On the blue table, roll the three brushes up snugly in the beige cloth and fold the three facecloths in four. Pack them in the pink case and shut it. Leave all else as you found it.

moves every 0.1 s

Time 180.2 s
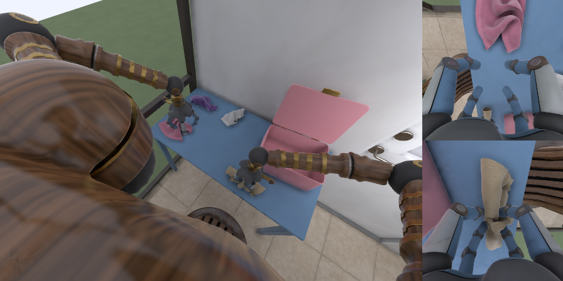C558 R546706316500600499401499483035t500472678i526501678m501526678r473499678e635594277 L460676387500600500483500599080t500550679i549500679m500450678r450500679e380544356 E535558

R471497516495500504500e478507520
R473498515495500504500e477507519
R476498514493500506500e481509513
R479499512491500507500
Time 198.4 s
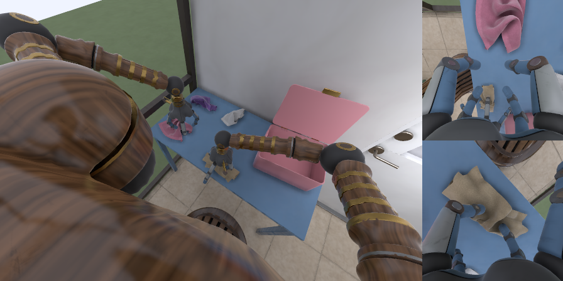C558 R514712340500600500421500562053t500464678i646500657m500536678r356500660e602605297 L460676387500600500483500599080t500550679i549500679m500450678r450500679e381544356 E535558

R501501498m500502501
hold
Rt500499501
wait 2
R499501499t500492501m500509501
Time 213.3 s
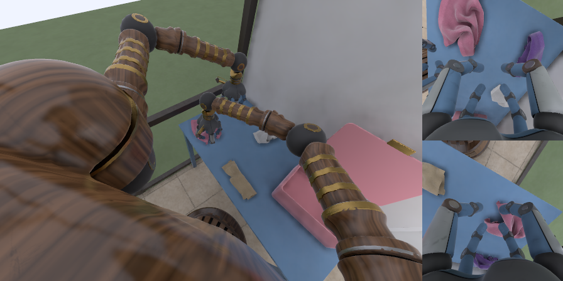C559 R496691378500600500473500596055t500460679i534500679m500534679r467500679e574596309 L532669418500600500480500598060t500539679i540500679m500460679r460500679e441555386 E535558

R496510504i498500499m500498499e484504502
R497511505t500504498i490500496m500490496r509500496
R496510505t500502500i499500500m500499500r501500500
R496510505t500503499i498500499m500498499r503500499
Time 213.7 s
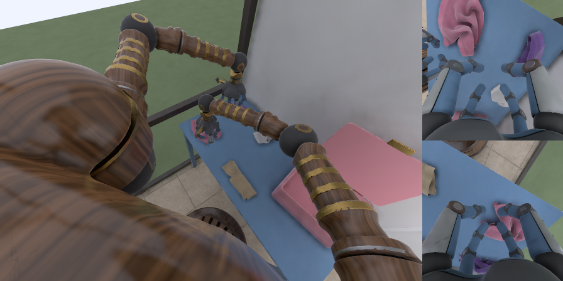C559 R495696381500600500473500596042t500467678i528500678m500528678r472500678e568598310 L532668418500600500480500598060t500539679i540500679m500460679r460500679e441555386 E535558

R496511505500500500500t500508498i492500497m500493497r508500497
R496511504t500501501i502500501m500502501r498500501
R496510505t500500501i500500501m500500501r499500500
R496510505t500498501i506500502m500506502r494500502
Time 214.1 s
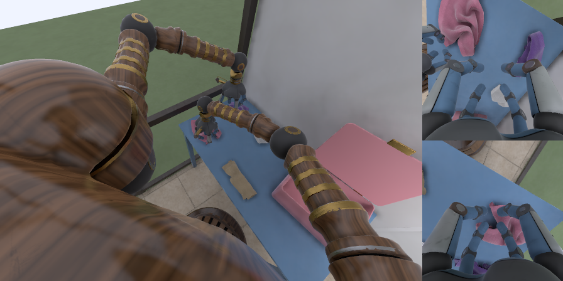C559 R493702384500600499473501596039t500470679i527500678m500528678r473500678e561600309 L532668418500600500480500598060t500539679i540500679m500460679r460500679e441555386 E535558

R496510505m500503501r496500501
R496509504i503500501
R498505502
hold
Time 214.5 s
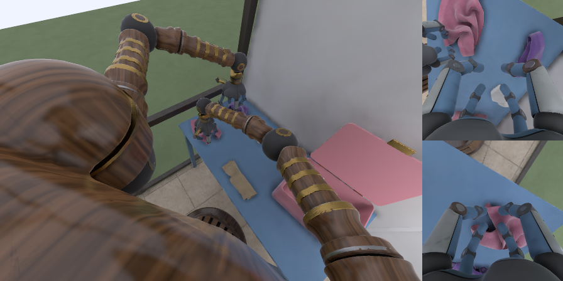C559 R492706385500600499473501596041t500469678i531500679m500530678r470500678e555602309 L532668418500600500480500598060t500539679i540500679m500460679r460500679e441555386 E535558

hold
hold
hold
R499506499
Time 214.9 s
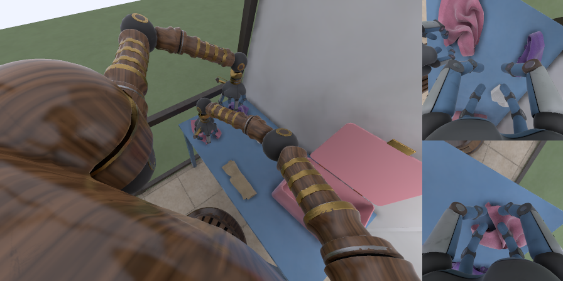C559 R491706386500600500473500596041t500469678i531500679m500530678r469500678e555602309 L532668418500600500480500598060t500539679i540500679m500460679r460500679e441555386 E535558

R499515500
R499517499
R499514499
R499509499
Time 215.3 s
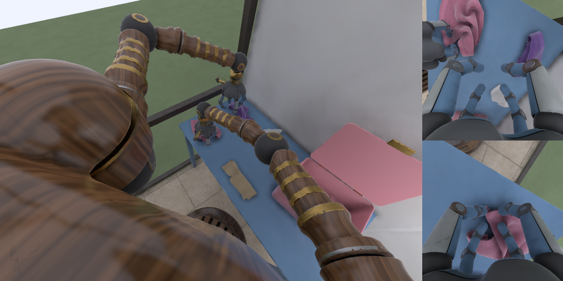C559 R491714386500600499473501596041t500469678i531500679m500530678r469500678e549605307 L532668418500600500480500598060t500539679i540500679m500460679r460500679e441555386 E535558

R501505498
R501504498
R501504498m500501501
hold
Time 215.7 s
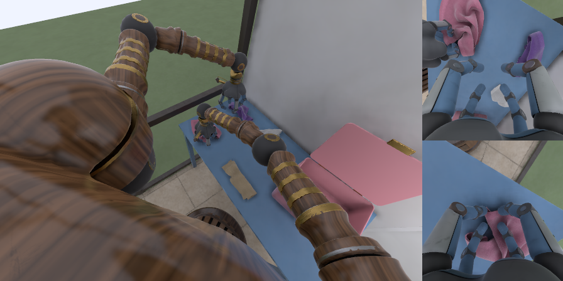C558 R491716387500600500473500596040t500469678i531500679m501528677r469500678e547606307 L532668418500600500480500598060t500539679i540500679m500460679r460500679e441555386 E535558

Rm499503502
R501502496m499504502
hold
Rt500502500i497500500m499501502r502500500
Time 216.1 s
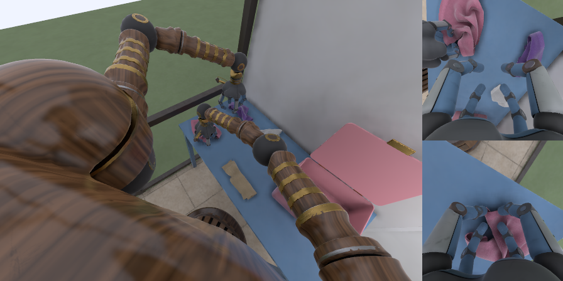C558 R491716387500600501473499596040t500469678i530500679m501528677r469500678e548606307 L532668418500600500480500598060t500539679i540500679m500460679r460500679e441555386 E535558

R501502497t500504500i495500500m499498501r504500500
hold
R500502497t500504500i495500500m500498501r504500500
Rt500504500i495500500m500498501r504500500
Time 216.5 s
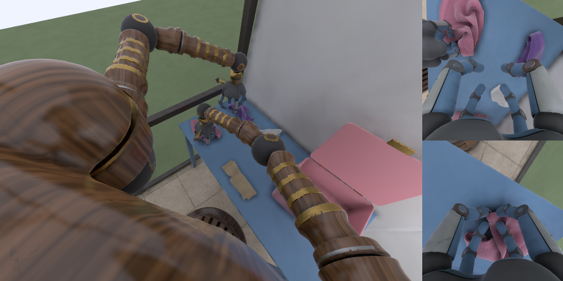C558 R490716388500600501473499596031t500474678i524499679m500525677r474500679e547606307 L532668418500600500480500598060t500539679i540500679m500460679r460500679e441555386 E535558

R501502497t500504500i496501500r504500500
Rt500504500i495501500m500501501r505500500
Rt500504500i495501500m500504502r505500500
R501502497t500505500i495500500r506500499
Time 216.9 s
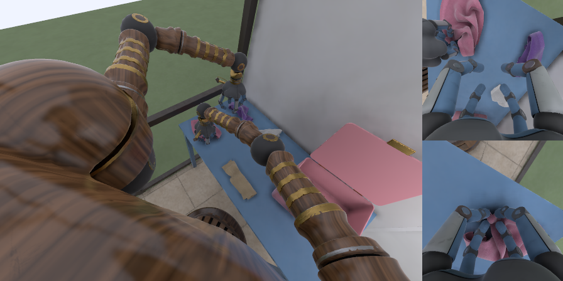C558 R490716388500600501473499596025t500479679i519500679m500524677r478500680e546606307 L532668418500600500480500598060t500539679i540500679m500460679r460500679e441555386 E535558

Rt500505500i495500500r506500499
R501502497t500505500i495500500r506500499
R501502498t500505500i495501500r506500500
Rt500506499i500501500r507500499
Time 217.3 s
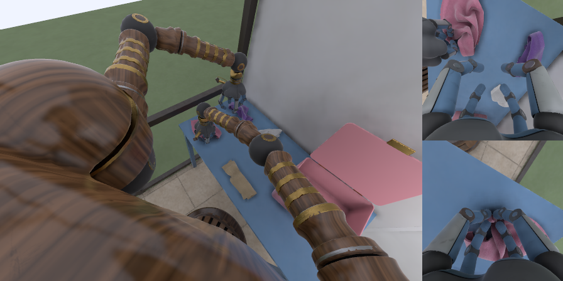C558 R490716389500600500473500596022t500483680i515499679m500524677r481500681e545606307 L532668418500600500480500598060t500539679i540500679m500460679r460500679e441555386 E535558

R501502498t500501499r508500499
Rt500504498i497500499m500502501r505500497
Rt500507497i492500497m500497499r509500495
Rt500510495i488500494m499493497r513500492
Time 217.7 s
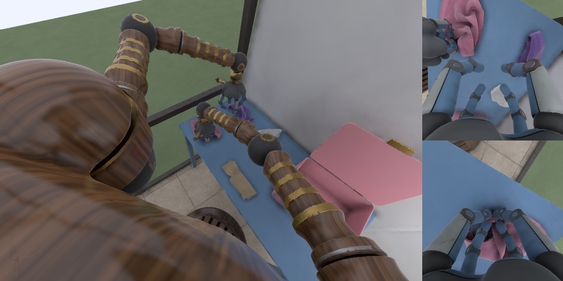C558 R490716389500600500473500596021t500483680i515500679m500524677r483501680e544606307 L532668418500600500480500598060t500539679i540500679m500460679r460500679e441555386 E535558

Rt500511494i487500493m500492496r514499492
R501502497t500510495
Ri488500494m500493497
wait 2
R504495496
R507489494e513496503
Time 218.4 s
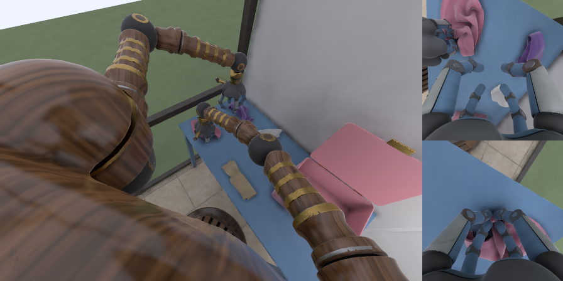C558 R490716389500600500473500596018t500485679i514501678m500522676r484502679e545606307 L532668418500600500480500598060t500539679i540500679m500460679r460500679e441555386 E535558

R508486493
R510484493
R512487491
R514491490
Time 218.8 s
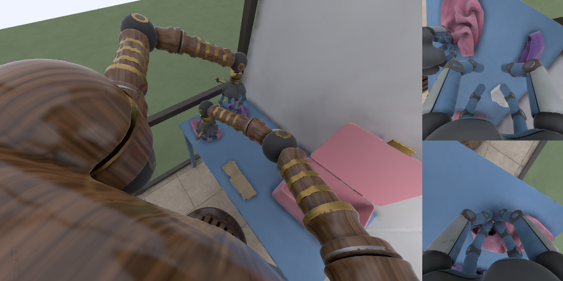C559 R495710386500600500473500596013t500487679i513503678m500519675r487502677e557604308 L532668418500600500480500598060t500539679i540500679m500460679r460500679e441555386 E535558

R514493490
R514493491
R514493491
R514493490e515499499
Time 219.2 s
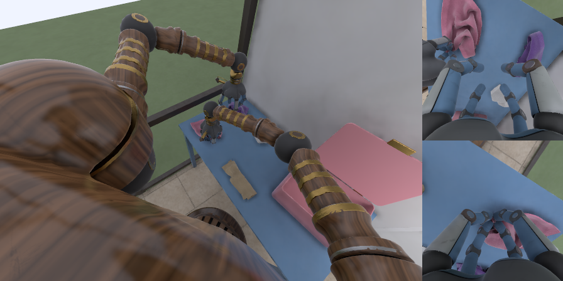C559 R501708382500600500473500596013t500487679i513503678m500519675r487502677e567604307 L532668418500600500480500598060t500539679i540500679m500460679r460500679e441555386 E535558

R515493490e516498499
R514493492
R508495494
R502497497
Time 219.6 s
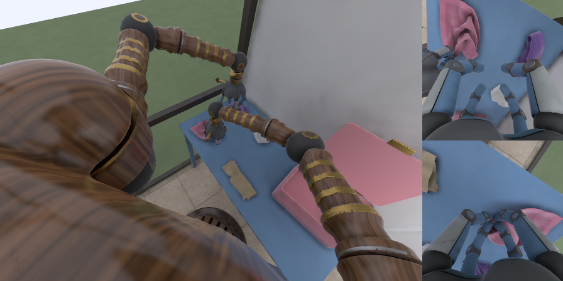C559 R506706379500600500473500596013t500487679i513503678m500519675r487502677e575603307 L532668418500600500480500598060t500539679i540500679m500460679r460500679e441555386 E535558

hold
hold
hold
R509498494500501500500 L494500496t500499500i499500500m500501500r501500500
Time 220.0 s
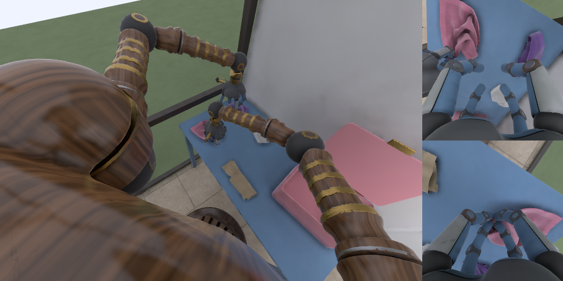C559 R506706379500600500473500596013t500487679i513503678m500519675r487502677e575603307 L532668418500600500480500598060t500539679i540500679m500460679r460500679e441555386 E535558

R518498489500502500500 L488502493t500495500i495500500m500505500r505500500
R521498487500502500500 L486503492t500495500
R520498488500502500500 L486503492t500495500i495500500m500505500r505500500
R520498488500503500500e518501494 L485503493t500499500i499500500m500501500r501500500
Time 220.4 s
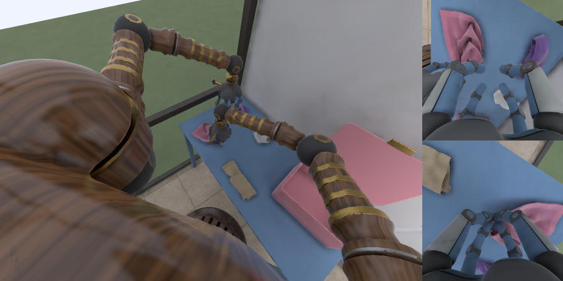C559 R514706375500600500475500597013t500487679i513503678m500519675r487502677e585604304 L526670416500600500480500598050t500534679i535500679m500465679r465500679e435555385 E535558

R520498488500503500500 L485503494t500496498i494500498m500506498r505500498
R520498488500502500500 L485503494t500498500i498500500m500502500r502500500
R520499487499502500500 L486503493t500498499i497500499m500503499r503500499e492503498
R520499488499502500500 L486503493t500496499i494500498m500506498r506500498e492502498
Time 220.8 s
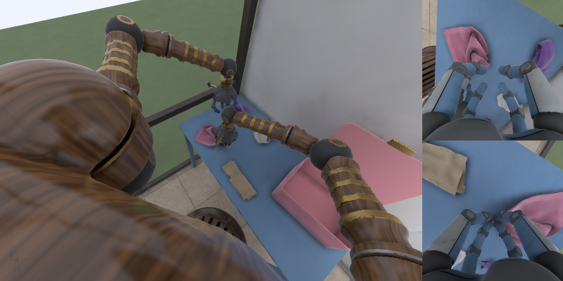C559 R523706370500600500479500598013t500487679i513503678m501519675r487502677e595604300 L519672413500600500480500598044t500531678i532500678m500468678r468500678e430554384 E535558

R520498488500502500500 L485503493t500500501i499500500m500501500r501500500e492503498
R519498488500503500500 L485503492t500498500i497500499m500503499r503500499e489504497
R519499488 L485503493500499500500t500502501i503500502m500497502r497500502
R520498488500502500500e516500491 L486503493
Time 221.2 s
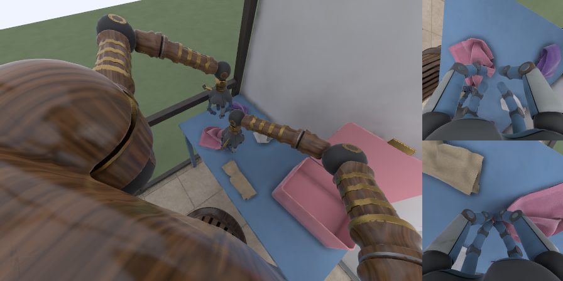C558 R530705366500600500482500598012t500487679i514503678m501519675r488502677e604605295 L513674411500600500480500598039t500530678i529500677m500471677r471500677e424554382 E535558

R520498488500503500500 L485503494
R520498489 L485503493
R520498488499502500500 L486503493
R520498488499502500500 L486503493
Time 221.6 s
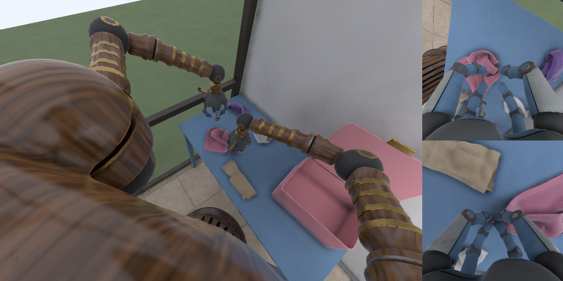C558 R540706361500600500486500599012t500487679i514503678m501519675r488502677e613605290 L506677409500600500480500598043t500531679i531500679m500469679r468500679e418555380 E535558

R518499489500502499500 L487502493
R511499492 L491501495
R504498496500501500500e500499500 L497499498
R500498499
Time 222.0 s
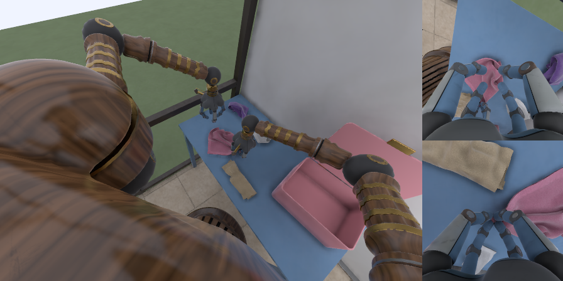C558 R545706358500600500488500599012t500487679i514503678m501519675r488502677e617605287 L502678407500600500480500598043t500531679i531500679m500469679r468500679e415555379 E535558

hold
hold
hold
L500506487500495500500
